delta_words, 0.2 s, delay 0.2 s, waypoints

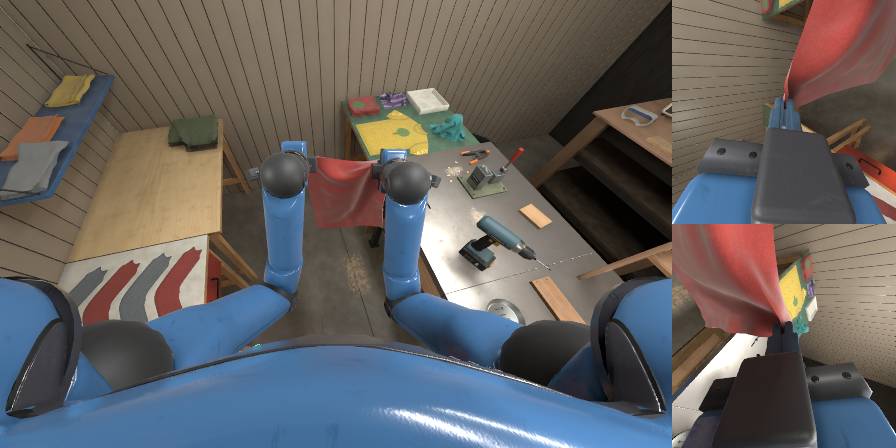R 127 428 454, 0 58 82, 0 -82 58, 4. L -88 405 453, 0 57 82, 0 82 -57, 3. Base. Head 0 58. Camera 968, 0 85 53, 100 0 0

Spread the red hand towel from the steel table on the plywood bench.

R left 1 up 1 near 2 tipaway 0 close 2 L near 1 tipaway 0 close 2 B541528585
